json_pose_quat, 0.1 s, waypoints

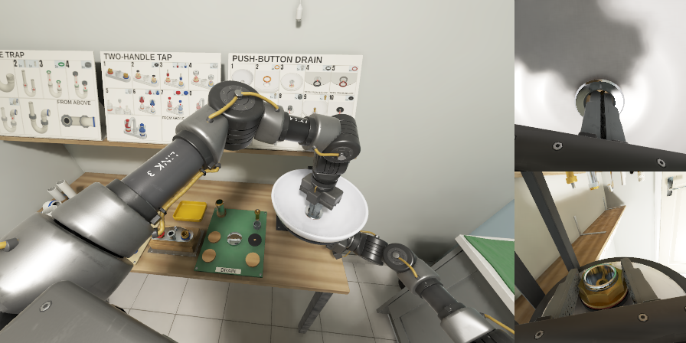R 564 5 925, 7 98 16, -100 7 0, 53. L 564 1 975, 0 0 -100, -45 -89 0, 3. Base. Head 21 40. Camera 131 30 1469, 72 28 -64, 36 -93 0
{"right": {"position": [0.564, 0.005, 0.925], "rotation": [0.557, -0.442, 0.475, 0.519], "gripper": 0.053}, "left": {"position": [0.564, 0.001, 0.975], "rotation": [0.001, -0.973, 0.229, -0.001], "gripper": 0.003}, "base": [0.000, 0.000, 0.000], "head": [0.370, 0.691]}

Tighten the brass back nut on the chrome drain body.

{"right": {"position": [0.563, 0.007, 0.925], "rotation": [0.553, -0.446, 0.471, 0.523], "gripper": 0.067}, "left": {"position": [0.564, 0.002, 0.997], "rotation": [0.001, -0.973, 0.231, -0.002], "gripper": 0.006}, "head": [0.369, 0.691]}
